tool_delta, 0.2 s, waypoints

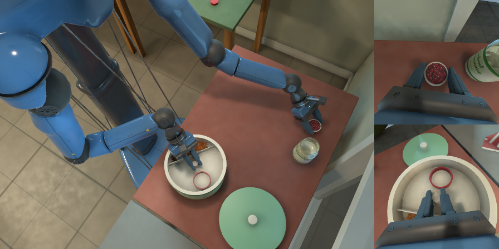R -73 1049 283, 42 74 -53, -78 -1 -62, 21. L 408 1131 454, 51 71 -49, -69 0 -72, 55. Base. Camera 1163, -9 92 39, 100 10 0

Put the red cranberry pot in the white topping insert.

R493500507500500500521 L500500500500500500498 B500500500
